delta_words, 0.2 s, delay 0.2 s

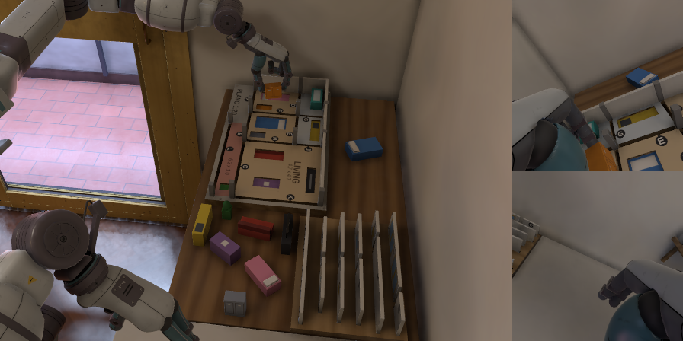R -165 792 428, 0 100 -1, 93 0 -37, 119, tips 21 -14 152, 30 130 154, 6 130 155. L 53 930 1336, 5 100 -8, -100 4 -8, 27, tips 22 -25 153, 22 -90 154, 9 -56 79. Base. Camera 1042, 0 70 72, 100 0 0

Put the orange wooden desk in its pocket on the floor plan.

R right 0 L left 26 down 45 away 34 tipnear 1 cw 11 close 15t502482497i503518496m500501501 B500500500
